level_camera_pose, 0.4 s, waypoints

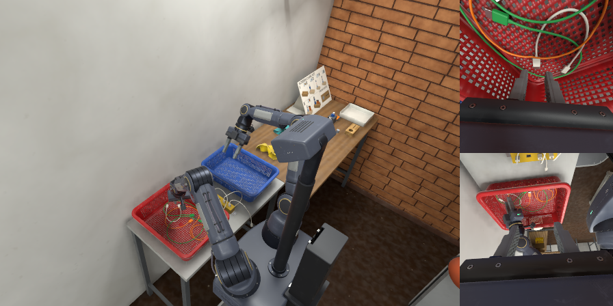R 60 1006 1146, -36 83 -43, 76 0 -65, 56. L -193 1292 1067, -9 94 33, -97 0 -25, 27. Base. Camera 2157, 4 66 75, 100 -6 0
R515752536464583457576500435056 L452823517491594533403500475027 B500500500

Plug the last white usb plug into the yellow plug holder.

L450834521493594533402500481027
